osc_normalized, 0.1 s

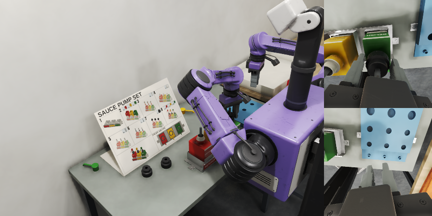R 385 -350 220, 0 0 -100, 26 -97 0, 20. L 382 -148 131, 0 0 -100, -30 -95 0, 54. Base. Camera -245 817 925, 63 -56 -54, -69 -72 -7

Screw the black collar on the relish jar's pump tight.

[0.000, 0.000, 0.000, 0.000, 0.000, 0.000, 0.58, -0.002, -0.001, 0.004, 0.000, 0.000, 0.000, -0.15, 0.000, 0.000, 0.000]
